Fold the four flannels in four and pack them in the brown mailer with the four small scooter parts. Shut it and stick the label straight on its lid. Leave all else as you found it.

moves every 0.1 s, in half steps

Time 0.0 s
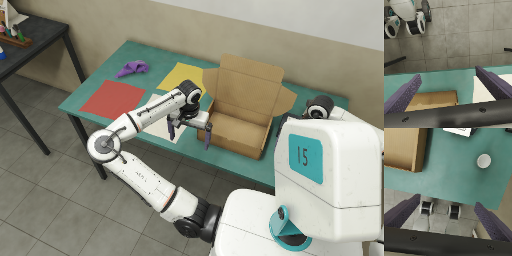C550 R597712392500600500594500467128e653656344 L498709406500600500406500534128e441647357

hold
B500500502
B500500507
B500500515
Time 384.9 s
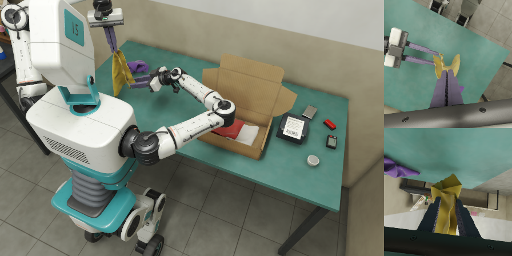C550 R428718502415542530467500406034e530683421 L415672502500600500402500482003e346621476

hold
hold
hold
hold
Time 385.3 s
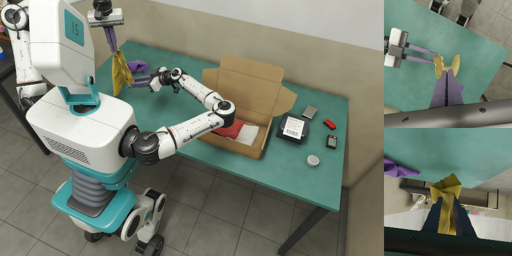C550 R428718502414542530467500406025e530684421 L415672502500600500402500482003e346621476

hold
R500500500500500498492
hold
R500500500500500500500
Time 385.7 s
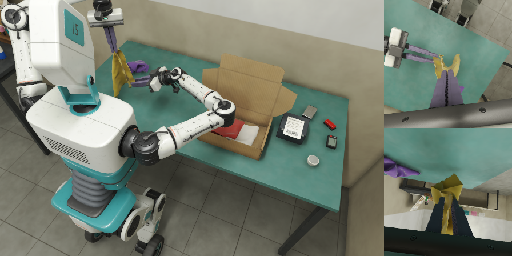C550 R428718502415543530467500406017e529683421 L415672502500600500402500482003e346621476

R500500500
R500500500500500500492
hold
hold
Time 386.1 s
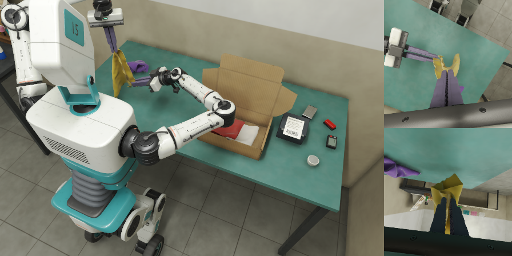C550 R428718502415542530467500406008e530683421 L415672502500600500402500482003e346621476

hold
R500500500500500500495
R500500500500500500491
hold
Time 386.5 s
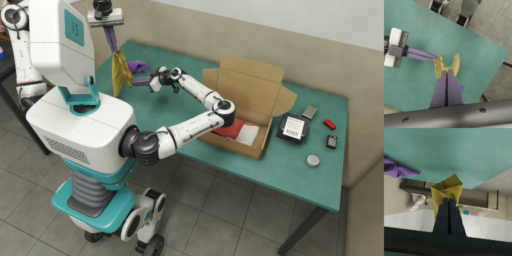C550 R428718502415542530467500406002e529683421 L415672502500600500402500482003e346621476

hold
hold
hold
hold
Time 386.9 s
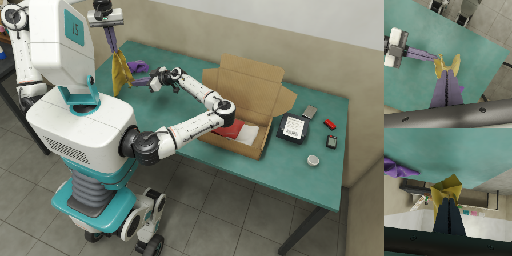C550 R428718502415542530467500406002e529683421 L415672502500600500402500482003e346621476

hold
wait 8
R504496501499500498500 L501500502500514500500
R510494500498502493500 L501500504502530500500
R512494501498502491500 L501500504502536500500
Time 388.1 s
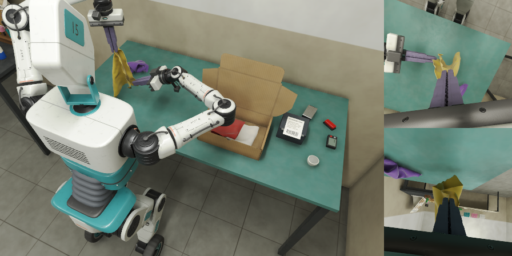C550 R429717503416545530466500406002e530681421 L415672502500600501400500496003e347622477

R512494501500500492500 L501500504502536500500
R512494501498500491500 L502502507502536500500
R512494501498500489500 L502502507502536500500
R512494501498500489500 L502502507502536500500e503506505
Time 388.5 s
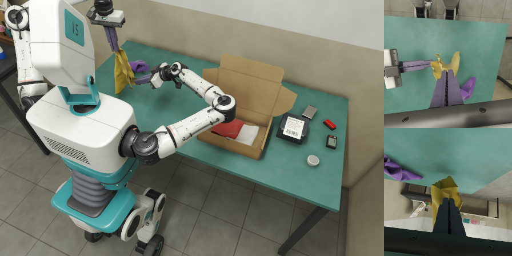C550 R432716503420551530466502406002e529676421 L416672504500600502403500523003e347624480

R514492501498500491500 L502502507502536500500
R514492503498500491500 L502502507502534500500
R514492503498500491500 L502502509502534500500
R514492503498500491500 L502502509502536500500
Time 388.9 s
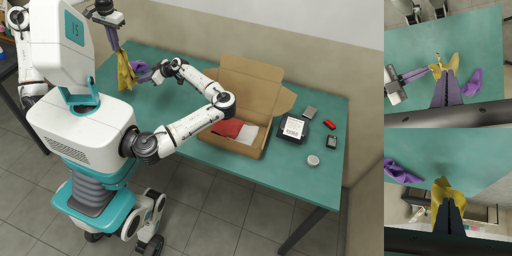C550 R435714503423557529466503406002e529672421 L416673505500600504412499548003e347626482

R514490503500500492500 L504502509502536500500
R514490503500500492500e496474499 L504502509502536500500e504504507
R514492503498500491500 L504502509502536500500e503504505
R514492501498500491500 L504504507502534500500e504506507
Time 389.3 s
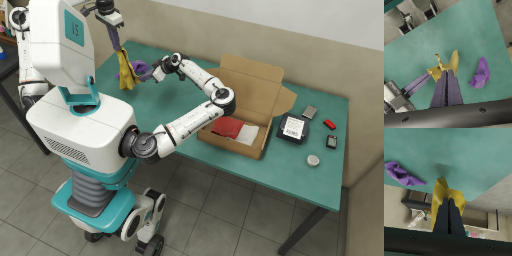C550 R438712504427562529467504406002e528667421 L417673507501600504429498570003e347627484

R516490504498500491500 L504504509502534500500
R516490504498500491500 L504502509502536500500
R516490504498500491500 L502504509502536500500
R518490504498502489500 L504504511502536500500
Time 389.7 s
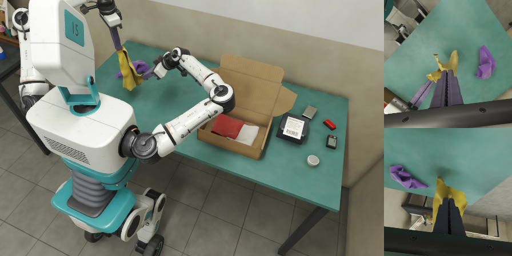C550 R442710505431567528467505406002e527664421 L418674509502600505450496587003e348630486

R518488504501502488500 L504502511504536501500
R518488504501502488500 L505504514504534501500e503504505
R519488507499500487500 L505504514504534501500e501502502
R521488507499500487500 L507506514506536501500
